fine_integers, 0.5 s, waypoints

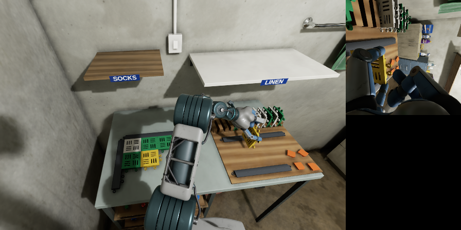R 496 -339 996, -3 -91 -41, -71 -27 65, 35, tips 0 -71 158, -24 0 96, 0 -17 125, -75 0 160. Base. Camera 22 151 1541, 73 -11 -67, -15 -99 0
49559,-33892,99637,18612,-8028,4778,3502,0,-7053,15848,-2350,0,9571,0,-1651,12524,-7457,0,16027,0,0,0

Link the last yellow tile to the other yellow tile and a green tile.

47796,-15796,95115,24173,-10418,2441,2058,0,-5998,15880,-2324,0,9786,0,-1963,12078,-5712,0,16171,-10,0,-1
